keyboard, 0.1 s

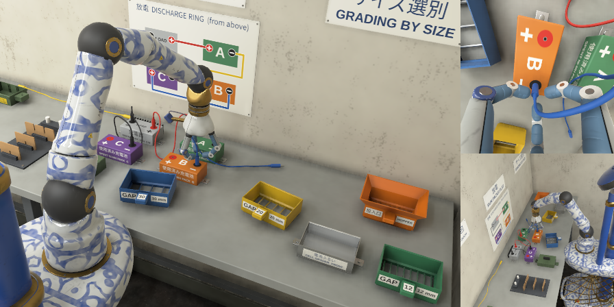R -50 766 1171, 1 100 1, 67 -1 74, 25, tips 0 -21 132, 18 11 132, -18 10 133. Base. Camera 1690, 3 54 84, 100 -6 0

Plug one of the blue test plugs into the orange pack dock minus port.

> x2 thumb 0 2 -1 index -2 -1 0 middle 2 -1 0
